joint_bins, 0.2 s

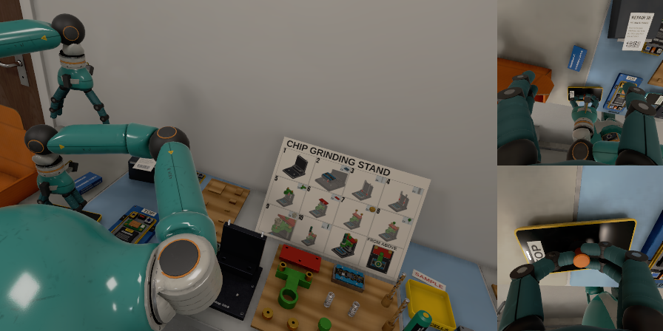R joints 134 9 -83 83 -78 87 11, 354 180 27, 0 -8 -100, 1 -100 8, 6, tips 0 -14 129, 12 9 130, -12 10 131. L joints 148 71 -92 88 -62 101 -42, 526 213 242, 0 0 -100, 0 -100 0, 126, tips 0 75 145, 12 -74 147, -12 -74 147. Torso joints 342. Base. Camera -237 -314 687, 84 4 -54, 14 -98 16

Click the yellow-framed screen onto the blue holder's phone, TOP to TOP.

133 134 133 132 134 133 138 0 128 128 128 128 128 128 128 128 128 128 128 128 128 128 128 128 255 128 128 128 128 128 128 128 128 128 128 128 128 128
